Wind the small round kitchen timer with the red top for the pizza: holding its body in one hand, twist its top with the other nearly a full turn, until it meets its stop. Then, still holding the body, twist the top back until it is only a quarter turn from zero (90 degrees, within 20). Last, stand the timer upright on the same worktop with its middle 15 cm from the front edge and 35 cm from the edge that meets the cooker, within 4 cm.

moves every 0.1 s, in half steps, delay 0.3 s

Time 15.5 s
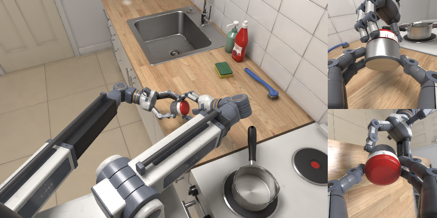C549 R514682408430554546489428568054t500464645i512534646m488535646e537647364 L505686414594507468467523408054t500537645i512465646m488465647e439676410

R498496501413558546500
R500496500413558546500
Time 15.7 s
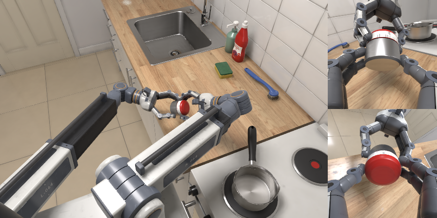C549 R514682409429557542514453587054t500464645i512534646m488535646e538646366 L505686414594507468467523408054t500537645i512465646m488465647e439676410

R500496500412558544500
R500496500412558544500
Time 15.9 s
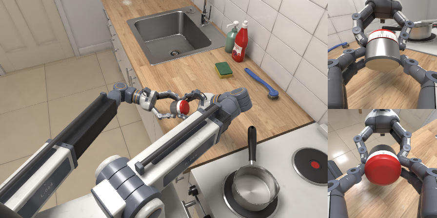C549 R513682409428558539537485591054t500464645i512534646m488535646e538645368 L505686414594507467467523408054t500537645i512465646m488465647e439676411

R500498500412556544500
R500498500414556543500 L497496499502498499500
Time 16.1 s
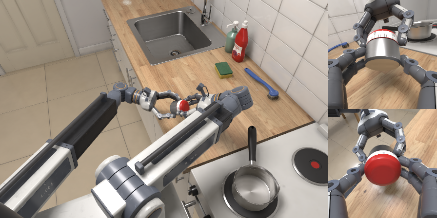C549 R514682409426557536555519582054t500464645i512534646m488535646e539645370 L505686414594507467467523409054t500537645i512465646m488465647e439676411

R500498500416554543500 L497496499504496499500
R499498498419552539500 L497496497507494495500
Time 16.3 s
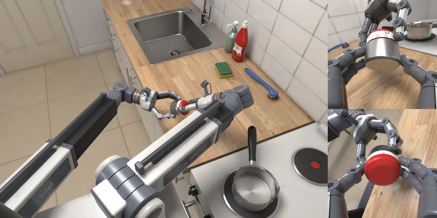C549 R514682409424556534563550559054t500464645i512534646m488535646e541645372 L505686414594507467467523409054t500537645i512465646m488465647e439676411

R501498497423550538500 L497498497512492493500
R501498497428548536500 L499498496516490491500
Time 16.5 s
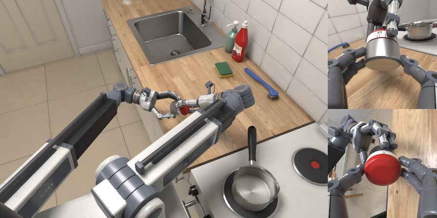C549 R514682409422554532563569536054t500464645i512534646m488535646e542647373 L505686414594507468467523408054t500537645i512466646m488466647e439676410

R501498497430546535500 L499498496518488491500
R499498496432544534500 L496496495520488490500
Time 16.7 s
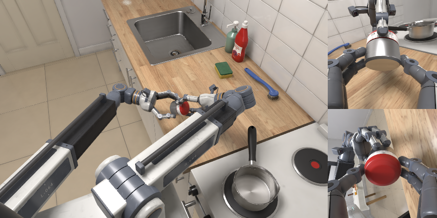C549 R514682409420551531553585495054t500464645i512534646m488535646e544648374 L505686414595506470470526408054t500537645i512466646m488466647e439676409

R499498496432544534500 L496496495520488490500
R499498496433544536500 L496498495520486490500
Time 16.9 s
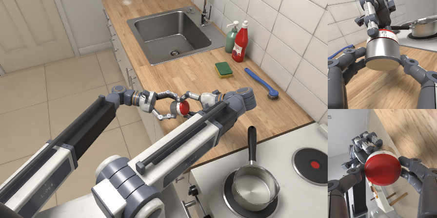C549 R514682409419549532538586466054t500464645i512534646m488535646e545649374 L505686414596505474474533409054t500537645i512466646m488466647e438676407

R499500498433546536500 L499498496517486489500
R499498498432546534500 L499498496517488489500
